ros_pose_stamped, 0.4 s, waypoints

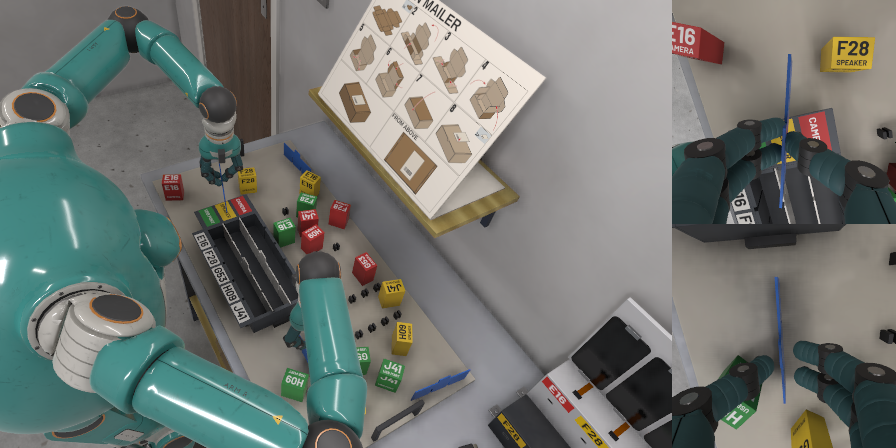R 358 -245 91, -1 0 -100, 100 -2 -1, 15, tips 0 -16 146, 12 15 147, -12 15 147. L 361 207 145, 1 15 -99, 96 -28 -4, 0, tips 0 8 145, 12 -7 146, -12 -7 146. Base. Camera 92 -623 990, 40 52 -76, 85 -51 10
right_pose: {position: {x: 0.3575, y: -0.2446, z: 0.0912}, orientation: {x: -0.716, y: -0.699, z: 0.002, w: 0.002}}
right_gripper: {position: 0.0148}
right_thumb: {thumb_x: 0.0000, thumb_y: -0.0164, thumb_z: 0.1456}
right_index: {index_x: 0.0115, index_y: 0.0154, index_z: 0.1468}
right_middle: {middle_x: -0.0115, middle_y: 0.0154, middle_z: 0.1468}
left_pose: {position: {x: 0.3610, y: 0.2066, z: 0.1454}, orientation: {x: -0.799, y: -0.597, z: -0.046, w: 0.057}}
left_gripper: {position: 0.0000}
left_thumb: {thumb_x: 0.0000, thumb_y: 0.0077, thumb_z: 0.1447}
left_index: {index_x: 0.0115, index_y: -0.0069, index_z: 0.1462}
left_middle: {middle_x: -0.0115, middle_y: -0.0067, middle_z: 0.1464}
base: {forward: 0.0000, left: 0.0000, turn_left: 0.000}

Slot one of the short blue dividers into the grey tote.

right_pose: {position: {x: 0.3580, y: -0.2445, z: 0.0928}, orientation: {x: -0.716, y: -0.699, z: 0.001, w: 0.001}}
right_thumb: {thumb_x: 0.0000, thumb_y: -0.0160, thumb_z: 0.1452}
right_index: {index_x: 0.0115, index_y: 0.0156, index_z: 0.1469}
right_middle: {middle_x: -0.0115, middle_y: 0.0156, middle_z: 0.1469}
left_pose: {position: {x: 0.3580, y: 0.1319, z: 0.1428}, orientation: {x: -0.964, y: -0.255, z: -0.061, w: 0.044}}
left_thumb: {thumb_x: 0.0000, thumb_y: -0.0031, thumb_z: 0.1394}
left_index: {index_x: 0.0115, index_y: 0.0021, index_z: 0.1422}
left_middle: {middle_x: -0.0115, middle_y: 0.0022, middle_z: 0.1424}
base: {forward: -0.0001, left: -0.0001, turn_left: 0.000}
